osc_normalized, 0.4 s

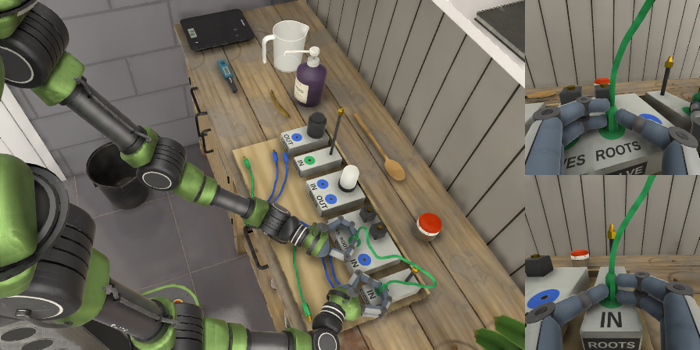R 700 -266 74, 100 1 -7, 2 -100 8, 8, tips 0 -13 128, 12 13 130, -12 11 131. L 701 -117 82, 97 -24 -4, -25 -97 -8, 7, tips 0 12 128, 12 -12 131, -12 -13 131. Base. Camera 259 -512 1099, 21 54 -81, 94 -35 2

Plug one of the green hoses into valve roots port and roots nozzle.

[-0.092, -0.001, 0.024, 0.000, 0.000, 0.000, 0.71, 0.000, -0.040, 0.000, 0.000, 0.041, 0.000, 0.000, 0.040, 0.001, -0.091, 0.017, 0.011, 0.000, 0.000, 0.000, 0.63, 0.000, 0.083, 0.032, 0.000, -0.063, 0.018, 0.000, -0.064, 0.024, 0.000, 0.000, 0.000]
